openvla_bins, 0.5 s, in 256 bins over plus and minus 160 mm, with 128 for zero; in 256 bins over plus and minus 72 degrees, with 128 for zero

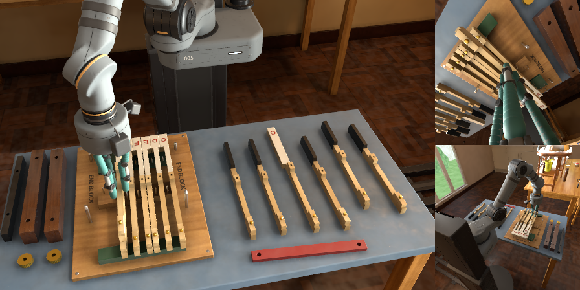R -220 91 979, 1 75 66, -98 14 -14, 20. Base. Camera 840, 0 -74 -67

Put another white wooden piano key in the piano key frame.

106 144 137 128 128 128 24 128 128 128
